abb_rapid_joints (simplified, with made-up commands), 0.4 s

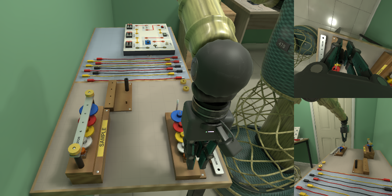R joints 107 -8 75 79 -69 -76 -1, 661 347 110, 0 0 -100, 99 -13 0, 15. Torso joints 551. Camera 817 577 499, -14 -75 -65, -98 18 1
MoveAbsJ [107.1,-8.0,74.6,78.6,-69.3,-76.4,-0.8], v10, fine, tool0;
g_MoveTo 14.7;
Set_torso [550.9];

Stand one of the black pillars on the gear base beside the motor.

MoveAbsJ [105.2,-8.3,72.7,79.1,-70.9,-74.1,-0.2], v100, fine, tool0;
g_MoveTo 0.1;
